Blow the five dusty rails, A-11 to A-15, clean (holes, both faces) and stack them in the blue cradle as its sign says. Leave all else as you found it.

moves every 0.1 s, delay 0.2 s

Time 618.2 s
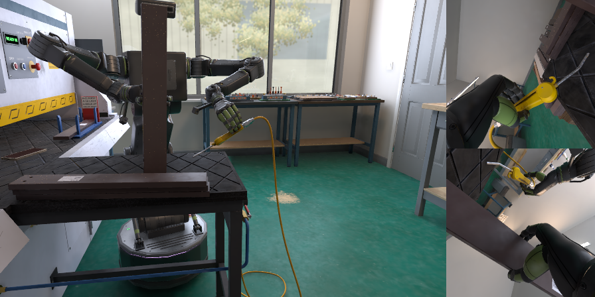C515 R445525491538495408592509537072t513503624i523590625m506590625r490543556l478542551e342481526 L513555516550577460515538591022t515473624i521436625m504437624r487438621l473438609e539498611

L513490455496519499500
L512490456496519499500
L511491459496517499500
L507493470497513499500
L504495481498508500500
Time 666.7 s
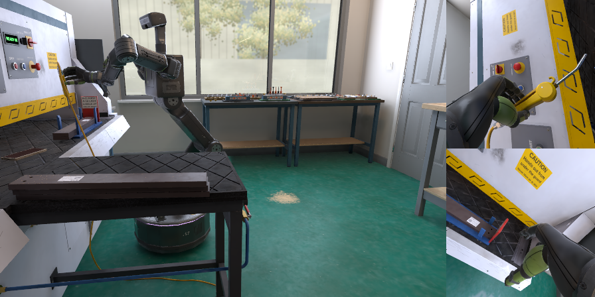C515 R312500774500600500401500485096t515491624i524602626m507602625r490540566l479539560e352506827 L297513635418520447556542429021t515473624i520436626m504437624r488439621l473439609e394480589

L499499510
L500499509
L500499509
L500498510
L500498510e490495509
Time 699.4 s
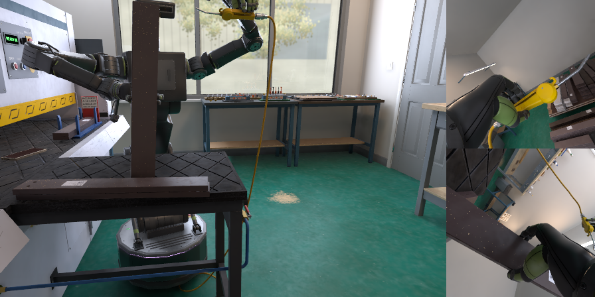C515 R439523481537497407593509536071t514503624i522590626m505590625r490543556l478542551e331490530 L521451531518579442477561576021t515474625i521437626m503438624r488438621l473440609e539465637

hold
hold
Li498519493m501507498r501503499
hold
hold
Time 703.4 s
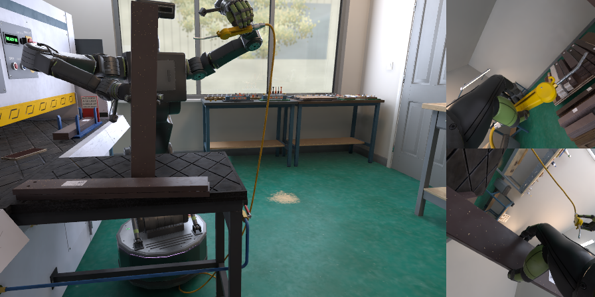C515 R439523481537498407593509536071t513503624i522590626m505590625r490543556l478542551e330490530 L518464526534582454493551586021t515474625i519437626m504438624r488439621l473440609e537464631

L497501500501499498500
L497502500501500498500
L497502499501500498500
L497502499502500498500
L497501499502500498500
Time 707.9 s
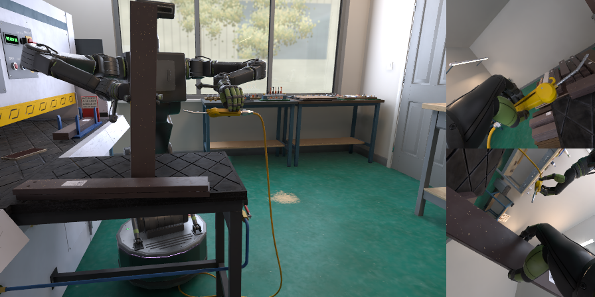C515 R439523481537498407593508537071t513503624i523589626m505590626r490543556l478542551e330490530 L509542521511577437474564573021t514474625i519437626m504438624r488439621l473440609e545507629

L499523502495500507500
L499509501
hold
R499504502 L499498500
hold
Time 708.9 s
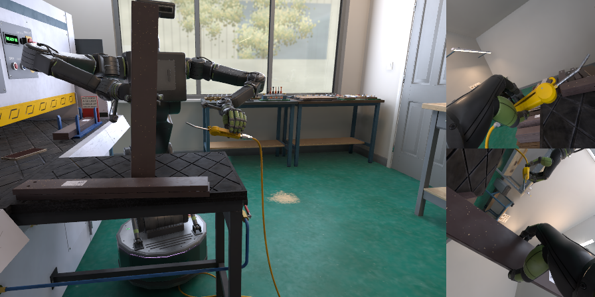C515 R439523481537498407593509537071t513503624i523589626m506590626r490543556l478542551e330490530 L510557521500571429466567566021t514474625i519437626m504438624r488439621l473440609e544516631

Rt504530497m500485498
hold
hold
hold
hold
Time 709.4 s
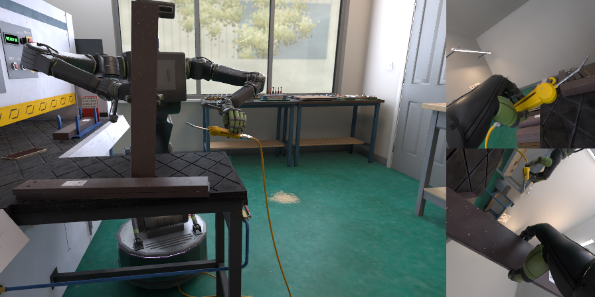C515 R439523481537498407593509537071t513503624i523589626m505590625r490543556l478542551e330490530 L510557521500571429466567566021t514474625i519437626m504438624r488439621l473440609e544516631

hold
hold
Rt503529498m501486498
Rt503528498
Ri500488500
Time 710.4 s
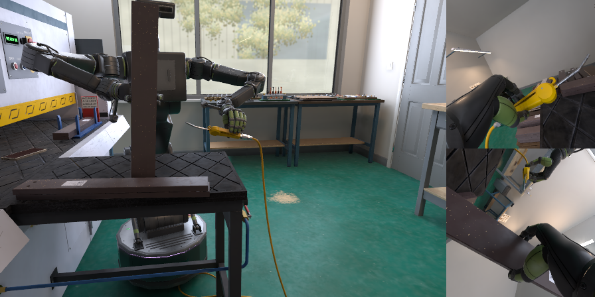C515 R439523481537498407593509537071t512503624i523590626m505590625r490543556l478542551e330490530 L510557521500571429466567566021t514474625i520437626m504438624r488439621l473440609e544516631

Li500517494r500504498
hold
hold
hold
hold
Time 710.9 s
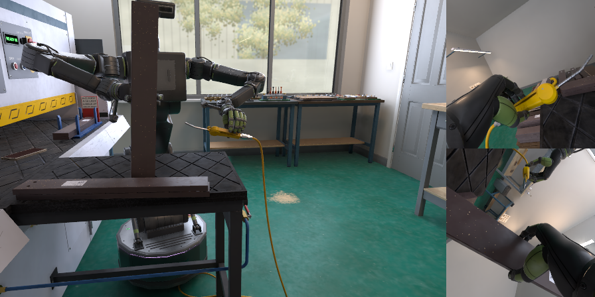C515 R439523482537498407593509537071t512503624i523590626m505590625r490543556l478542551e330490530 L510557521500571429466567566021t514474625i522437626m504437624r488438621l473440609e544516631

L499500501500499501500
L499503501
L500507501500498500500t507466487i498516494r500504499
L500510501501498500500
L499511501501498501500
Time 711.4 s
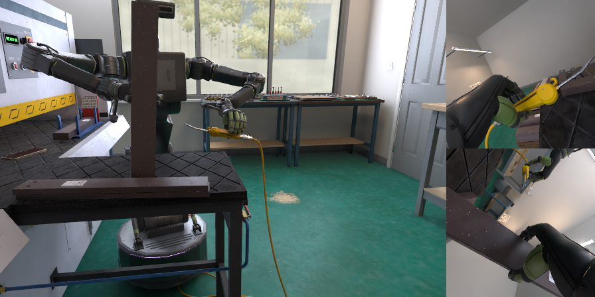C515 R439523482537498407593509537071t512503624i523590626m505590625r490543556l478542551e330490530 L510559521501571429465566566021t514474625i522437626m504437624r488438621l473440609e543518631

L500511501501497501500
L501507501502498499500
L501503501503499497500
L500499501504499496500
L500497501504500495500
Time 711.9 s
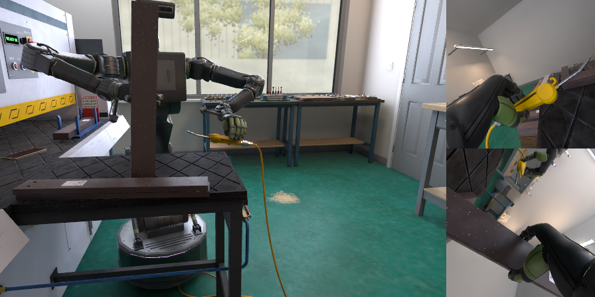C515 R439523481537498407593509537071t512503624i523589626m505590625r490543556l478542551e330490530 L511564522504573432464565567021t514474625i521437626m504437624r488438621l473440609e542520630

L500495501504500495500
L501495501504500495500
L501495500504500495500
L501496500504500495500e501491495
L500495500503500495500e501491495
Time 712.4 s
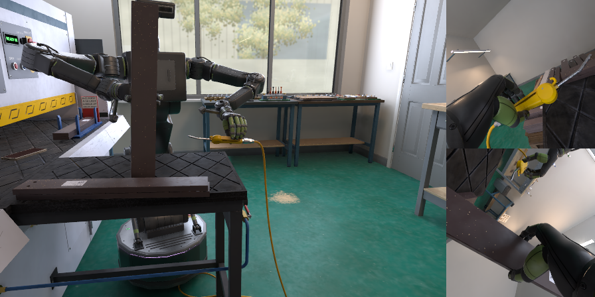C515 R439523481537498407593509537071t512503624i523589626m505590625r490543556l478542551e330490530 L512563522512577438470562572021t514474625i521437626m504437624r488438621l473440609e543517628

L500495501503500494500
L501496501504500494500
L501496500504500495500
L501495500504500495500
L500496500504500495500
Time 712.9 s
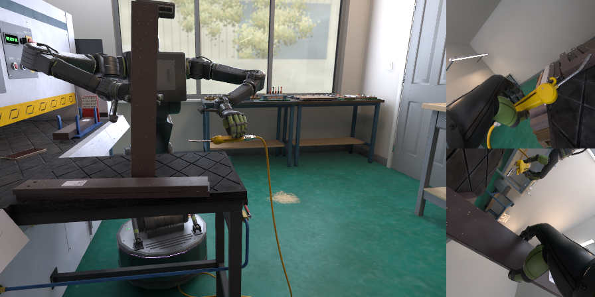C515 R439523482537498407593509537071t512503624i523590626m505590625r490543556l478542551e330490530 L513562522520580443476560576021t514474625i521437626m504437624r488438621l473440609e543513626

L499496500504500495500
L498497500504500495500
L496497499503500495500
L495498498503500495500
L494498498503499495500
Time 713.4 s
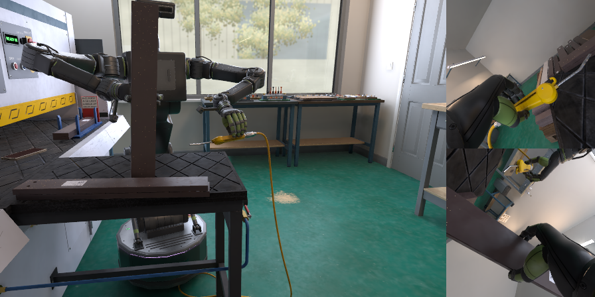C515 R439523482537498407593509537071t512503624i523590626m505590625r490543556l478542551e330490530 L513561522527582449482556581021t515474625i521437626m504437624r488438621l473440609e542510623

L494498497504499495500
L494498497504499496500t508467487i499517494r500505498
L494498498503499496500e496494487
L494498498503499495500
L494498498503500495500
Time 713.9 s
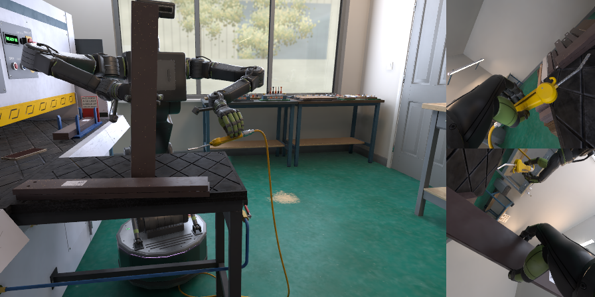C515 R439523481537498407593509537071t512503624i523590626m505590625r490543556l478542551e330490530 L511561521535582455486552584021t516474625i521437626m504438624r487439621l473440609e540509617

L494498498503500495500
L494499497503499495500
L494498497503499495500t505467487i500518493r501503499
L494498498504499496500
L494498498504500496500
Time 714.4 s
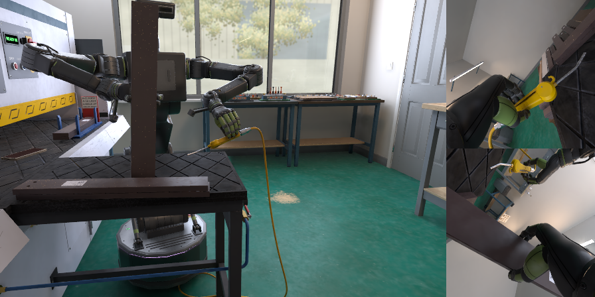C515 R439523481537498407593509537071t512503624i523590626m505590625r490543556l478542551e330490530 L508560519543581460490548587021t516473625i521437626m504438624r488439620l473440609e538507610

L494499498503500495500
L494499498503499495500
L494499497503499495500
L495498495503501496500
L497497491502503496500
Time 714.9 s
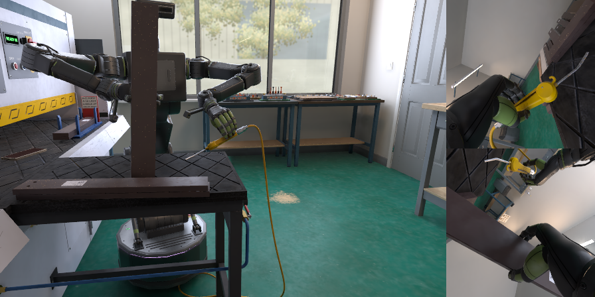C515 R439523482537498407593509537071t512503624i523590626m505590625r490543556l478542551e330490530 L505560518551579466494543590021t516474625i522437626m504438624r488439621l473440609e535506605

L502494480500507496500e496492493
L507492468498512497500t504467487i498518494r500503499e498491496
L510491460497516498500e499493498
L512490457497518499500e499495498
L513488454496519499500e496498494
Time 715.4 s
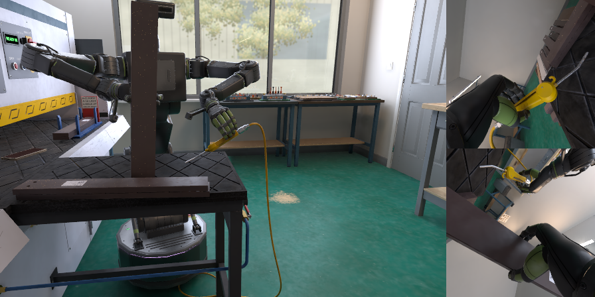C515 R439523481537498407593509537071t512503624i523590626m505590625r490543556l478542551e330490530 L507558505549576458512542590021t516473625i521437626m504438624r488439621l473440609e533503602

L513488454496519499500e493500490
L512488455496518499500e490505487
L511490459496517499500e487508484
L508493470497513499500e488510487
L505494481498508499500e490509489
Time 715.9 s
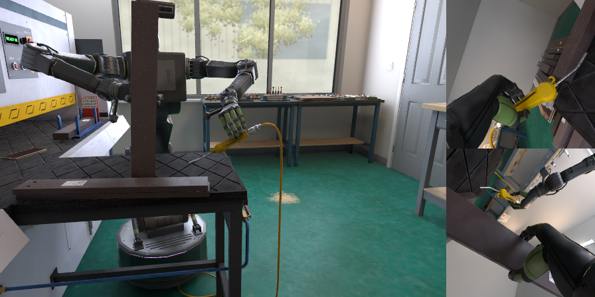C515 R439524481537498407593509537071t512503624i523590626m505590625r490543556l478542551e330490530 L514553479534572439542546578021t516473625i520437626m504438624r488439621l473440609e529503596

L501497492498504500500
hold
hold
Lt503467488
hold
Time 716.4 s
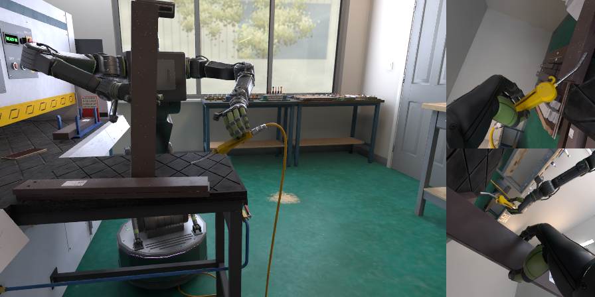C515 R439524482537498407593509537071t512503624i523590626m505590625r490543556l478542551e330490530 L515551474530570435549547574021t516473625i520437626m504438624r488439621l473440609e526506594

hold
hold
hold
hold
hold
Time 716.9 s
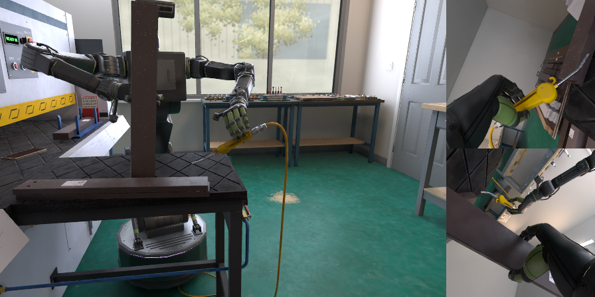C515 R439524481537498407593509537071t512503624i523590626m505590625r490543556l478542551e330490530 L515551474530570435549547574021t515474625i520437626m504437624r488439621l473440609e526506594

hold
hold
hold
hold
hold
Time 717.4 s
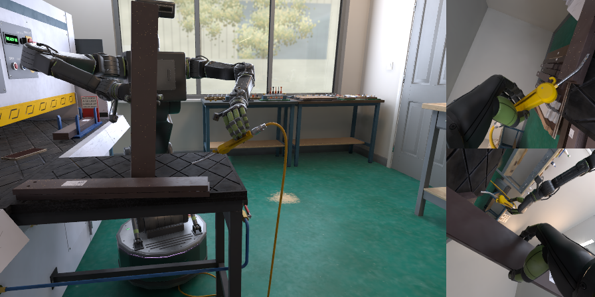C515 R439524481537498407593509537071t512503624i523590626m505590625r490543556l478542551e330490530 L515551474530570435549547574021t515474625i520437626m504437624r488438621l473440609e526506594

hold
hold
hold
hold
hold
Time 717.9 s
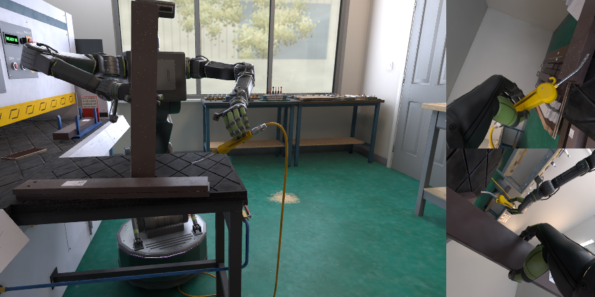C515 R439524481537498407593509537071t512503624i523590626m505590625r490543556l478542551e330490530 L515551474530570435549547574021t515474625i520437626m504437624r488438621l473440609e526506594

hold
hold
hold
hold
hold
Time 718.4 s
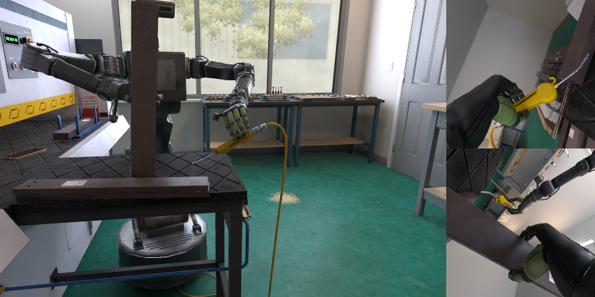C515 R439524481537498407593509537071t512503624i523590626m505590625r490543556l478542551e330490530 L515551474530570435549547574021t515474625i520437626m504437624r488438621l473440609e526506594

hold
hold
hold
hold
hold
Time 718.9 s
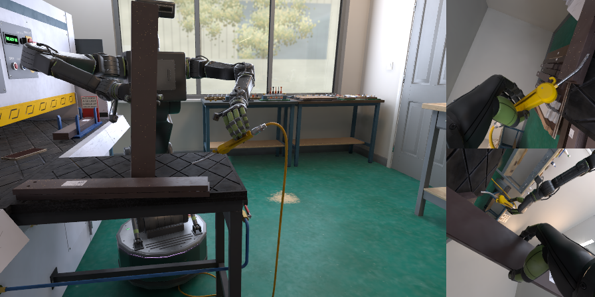C515 R439524481537498407593509537071t512503624i523590626m505590625r490543556l478542551e330490530 L515551474530570435549547574021t515474625i520437626m504437624r488438621l473440609e526506594

hold
Rt505529498i500487500
hold
hold
hold
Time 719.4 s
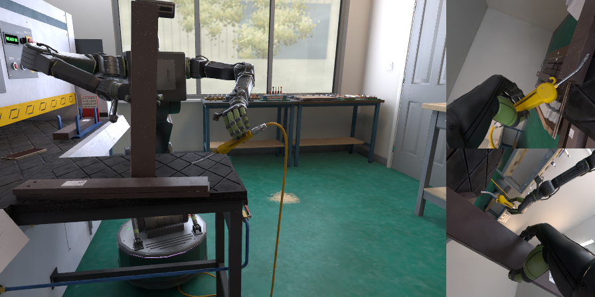C515 R439523481537498407593509537071t512503624i523589626m505590625r490543556l478542551e330490530 L515551474530570435549547574021t515474625i520437626m504437624r488438621l473440609e526506594

L500496501
L500494501
L500490502499500501500
L500487502
L501485502499501501500
L501485502499501501500
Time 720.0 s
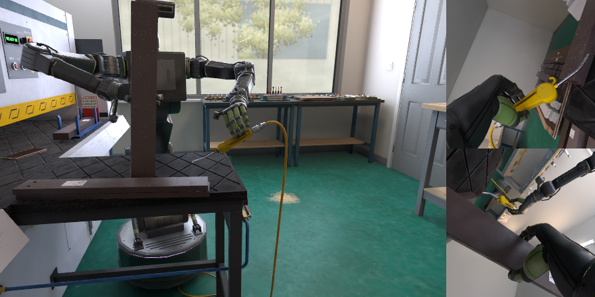C515 R439523481537498407593509537071t512503624i523589626m505589625r490543556l478542551e330490530 L515549474529570435548548573021t515474625i520437626m504437624r488438621l473440609e527504594

L501485503
L500485503499501502500
L501484502
L501485502499500501500
L501485502499500501500
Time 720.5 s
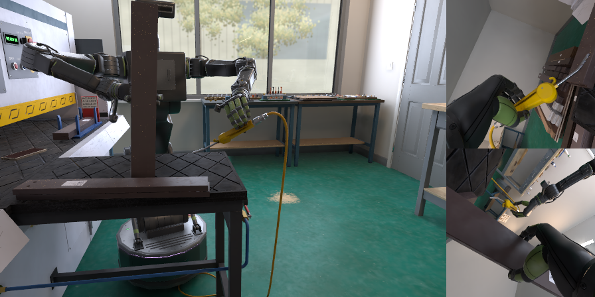C515 R439523481537498407593509537071t513503624i523589626m505589625r490543556l478542551e330490530 L516541475526570433549550572021t515474625i520437626m504437624r488438621l473440609e529499596

L501485502499501501500
L501484502499501501500
L500485502499501502500
L500485503
L501484502498500501500
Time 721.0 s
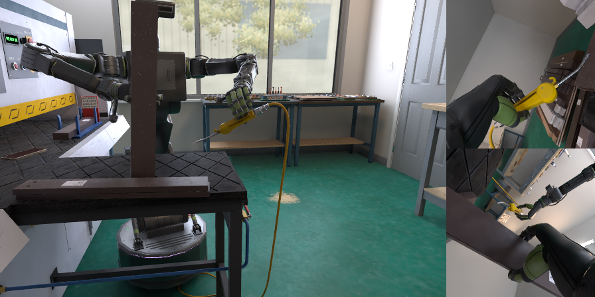C515 R439523481537498407593509537071t513503624i523589626m505589625r490543556l478542551e330490530 L517534475524569432549552570021t515474625i520437626m504437624r488438621l473440609e530494597

L501484502498500501500
L501486503499501501500
L501484502499501501500
L501485502499500501500
Rt503529498m501486498 L501485502499500502500
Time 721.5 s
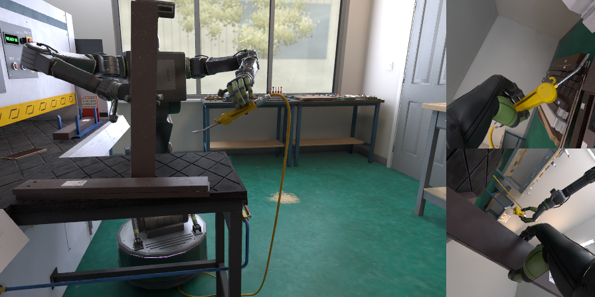C515 R439523481537498407593509537071t513503624i523589626m505589625r490543556l478542551e330490530 L517527476522568430549554568021t515474625i520437626m504437624r488438621l473440609e531490599

L501486503499500502500
L502486503499500502500
L502486503498500501500
L502486502498500501500
L502486502499500502500
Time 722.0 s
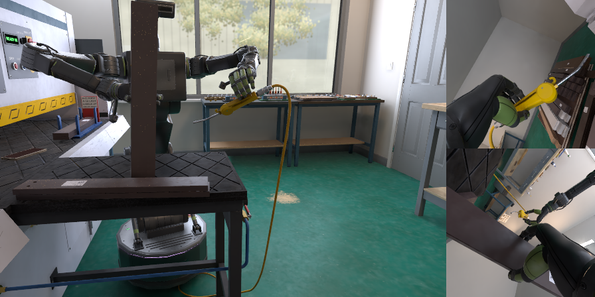C515 R439523481537498407593509537071t512503624i523589626m505589625r490543556l478542551e330490530 L518520477519568429548557567021t515474625i520437626m504437624r488439621l473440609e531486601

L502485503499500502500
L502486503499500502500
Rt504530498 L502486503499500502500
L502486502
L502486503498500501500
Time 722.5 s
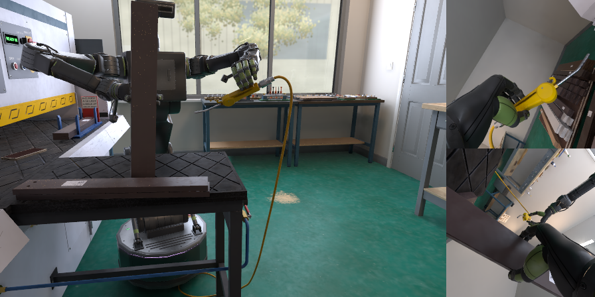C515 R439523481537498407593509537071t512503624i523589626m506589625r490543556l478542551e330490530 L520513478517567427546560566021t515474625i520437626m504437624r488439621l473440609e532483603

L501485503498500502500
Rt504532497i500486500m501485498 L502486503
L502486502499500501500
L502486502498500502500
L502485503
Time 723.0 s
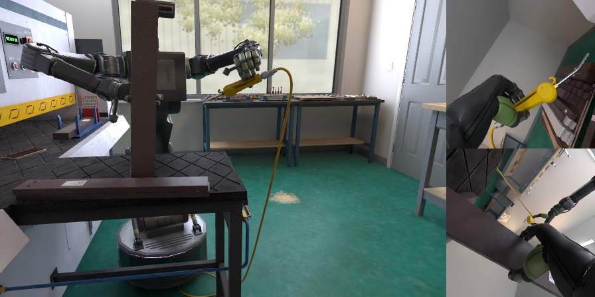C515 R439523481537498407593509537071t512503624i523589626m506589625r490543556l478542551e330490530 L521506479515566426545562564021t515474625i520437626m504437624r488439621l473440609e532480604

L502486503499500502500
L501487503
L502490502499500501500
L501493501
L500497501
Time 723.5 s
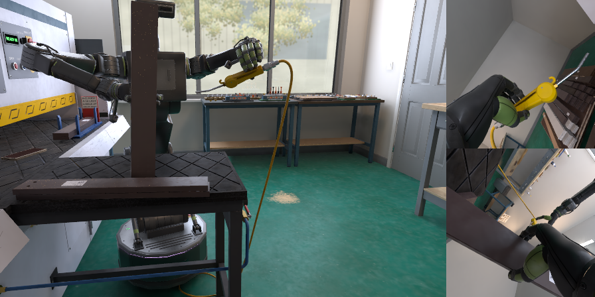C515 R439523481537498407593508537071t512503624i523589626m506589625r490543556l478542551e330490530 L522499480513564425543565563021t515474625i520437626m504438624r488439621l473440609e532477606

hold
L498498501
hold
hold
hold
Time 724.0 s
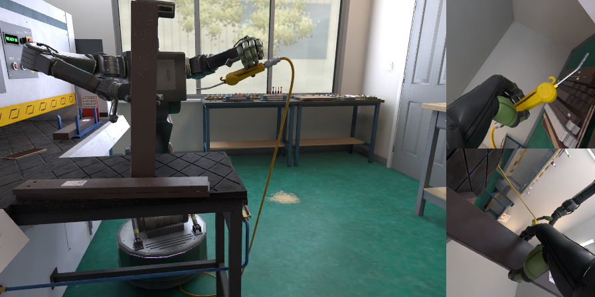C515 R439523481537498407593508537071t512503624i523589626m506589625r490543556l478542551e330490530 L523499480513564424543565563021t515474625i520437626m504438624r488439621l473440609e532477606

hold
hold
hold
hold
hold
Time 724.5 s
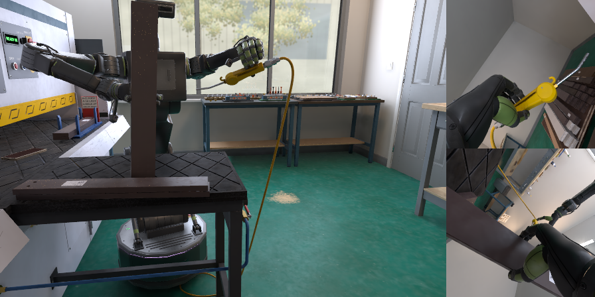C515 R439523481537498407593508537071t512503624i523589626m506589625r490543556l478542551e330490530 L523499480513564424543565563021t515474625i520437626m504438624r488439621l473440609e532477606

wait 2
L500497501
L500495502
L500492502499500501500
L501490502499500502500t504467487i500519493r501502500
L502488502499499502500
L502487502499499502500
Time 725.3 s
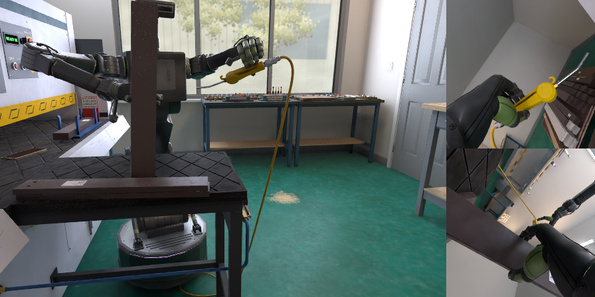C515 R439523481537498407593508537071t512503624i523589626m506589625r490543556l478542551e330490530 L523497480512564424542566562021t515474625i520437626m504438624r488439621l473440609e532476606

L501488502499500502500i499518493r500504499
L502489502499500502500
L502488502499500502500
Rt505531497m500485498 L502488502499500502500
L501488502
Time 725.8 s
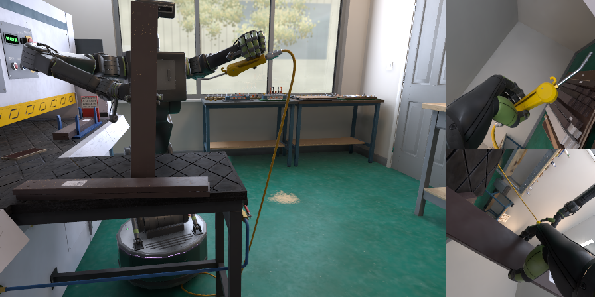C515 R439523481537498407593508537071t512503624i523589626m506589625r490543556l478542551e330490530 L524491480510563423539569561021t515474625i522437626m504437624r488438622l473440609e532474607

L501488502499500502500
L501487502
L502488503499499502500
L502488503499499502500
L502489502500500502500
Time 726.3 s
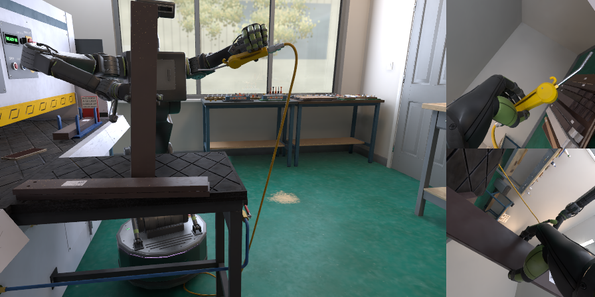C515 R439523481537498407593509537071t513503624i523589626m506589625r490543556l478542551e330490530 L526486481507562422537571560021t515474625i522437626m504437624r488438622l473440609e531471608

L502488502499500502500
L501488502499500502500
L502488502
L502488502499500502500t505467487r500505498
L501489502
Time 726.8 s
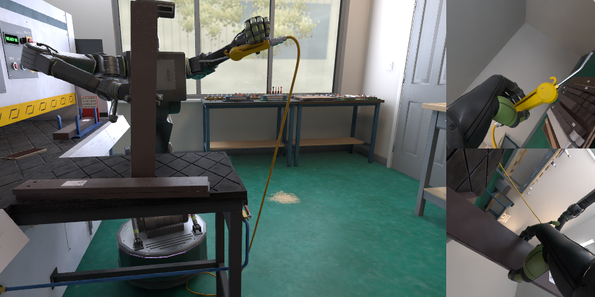C515 R439523481537498407593509537071t513503624i523589626m506589625r490543556l478542551e330490530 L527480482505562422534573560021t515474625i522437626m504437624r488438622l473440609e530468608

L501490502499500502500
L500491502
L500492502500499501500
L500492501500499501500
L500491501500500501500
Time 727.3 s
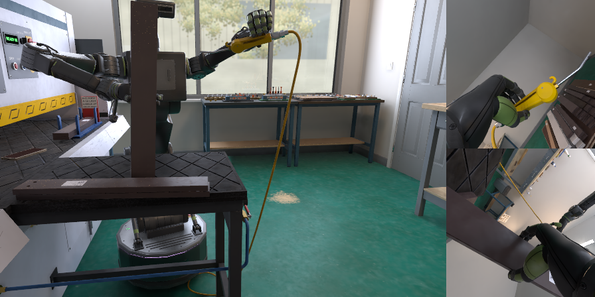C515 R439523481537498407593509537071t513503624i523589626m506589625r490543556l478542551e330490530 L528476482503561421532574559021t515474625i522437626m504437624r488439621l473440609e529467609

L500492501500500501500
L500492501500500501500
L500492502500500502500
L500491502
L500492502499500501500
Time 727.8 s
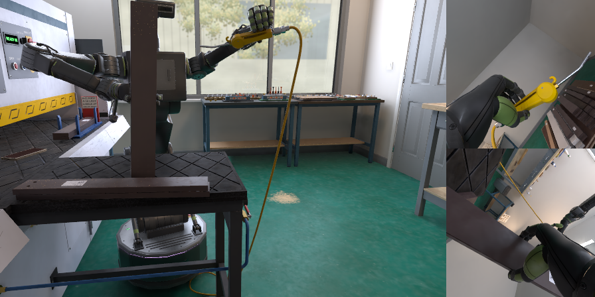C515 R439523481537498407593509537071t513503624i523589626m506589625r490543556l478542551e330490530 L528472482502561421531575559021t515474625i522437626m504437624r488439621l473440609e528464608

L500492501499500501500
L500492501
L500491501500500501500
L500491502500500502500
L500492502
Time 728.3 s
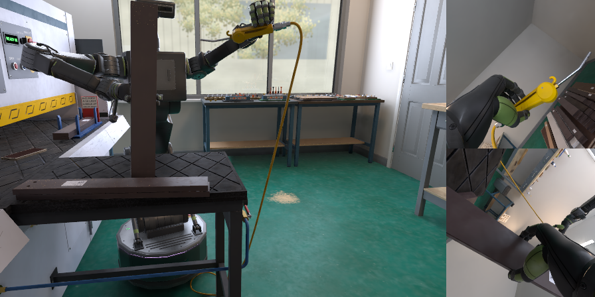C515 R439523481537498407593509537071t513503624i523589626m506589625r490543556l478542551e330490530 L529469482501561421529576558021t515474625i522437626m504438624r488439621l473440609e527463608

L500492502500500501500
L500492501500500501500
L500492501499500501500
L500492501499500502500
L501491502
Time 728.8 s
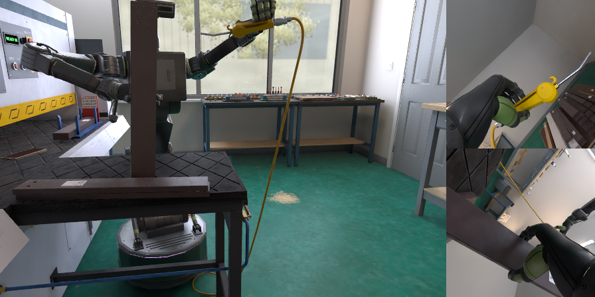C515 R439523481537498407593509537071t513503624i523589626m506589625r490543556l478542551e330490530 L529465482499561421527576558021t515474625i522437626m504438624r488439621l473440609e526462608

L500491502500500501500
L500492502500500501500
L499492501
L500492501500499501500
L500492501500500502500
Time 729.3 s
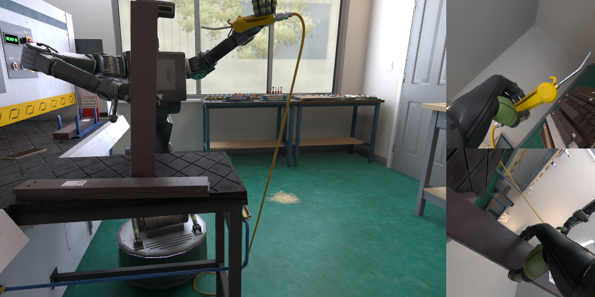C515 R439523481537498407593509537071t513503624i523589626m506589625r490543556l478542551e330490530 L530462483497561421525577558021t515474625i522437626m504438624r488439621l473440609e525460607

L500492502
L500492502
L500493502499499501500
hold
L499497501
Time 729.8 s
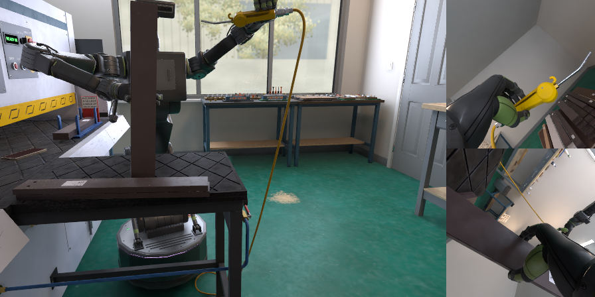C515 R439523481537498407593509537071t513503624i523589626m506589625r490543556l478542551e330490530 L530458483496561421524578558021t515474625i522437626m504438624r488439621l473440609e524459607

Rt504530497i501487500m500486498 L500497501500500500500
hold
hold
hold
hold
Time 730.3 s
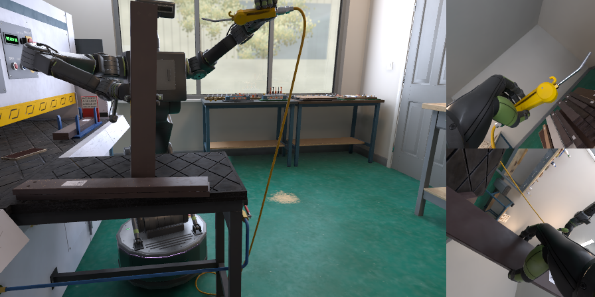C515 R439523481537498407593509537071t513503624i523589626m506589625r490543556l478542551e330490530 L530458483495560420523578558021t515474625i522437626m504438624r488439621l473440609e524459607

Rt503529498i500488500m500487498
Rt503528498
Ri500489500 L499499503499499500500t504473491i498515495m500506498r501504499
L499498507498497499500t504478493i498513496m500505498r501503499
Rt504527498 L501498514496493499500t503481495i498511497m500503499r500502499
L501498521493489498500t503484496i499509497m500502499
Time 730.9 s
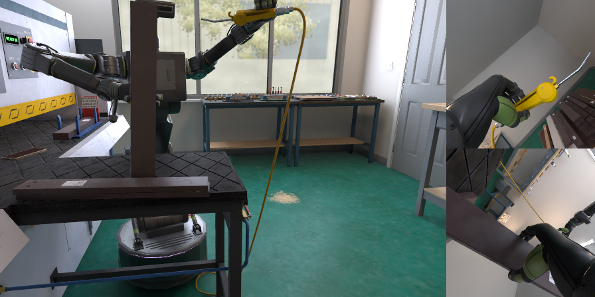C515 R439524481537498407593509537071t512503624i524589626m505589625r490543556l478542551e330490530 L530458484497559420522579557022t515474625i521437626m504438624r489439621l473440609e525459609

L501498525491486498500t503486497i499508498r500501500
L501497527491485497500t503487497i500507498m500501500
L500498527491485497500i500506498r500501500e518520523
L500498526490485497500t502486497i500506498e514519519
L500498525490485497500t501486497m500501499e511517515
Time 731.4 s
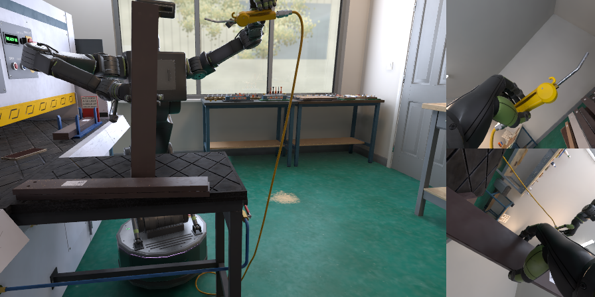C515 R439524482537498407593509537071t512503624i524589626m505589625r490543556l478542551e330490530 L533457496520546414512586549026t516478625i521436626m503437625r488438622l473440609e536466624

L500497525491485497500
L500498521493488498500t500486497
L500498514495492498500
L501500507497495499500i500506499
hold
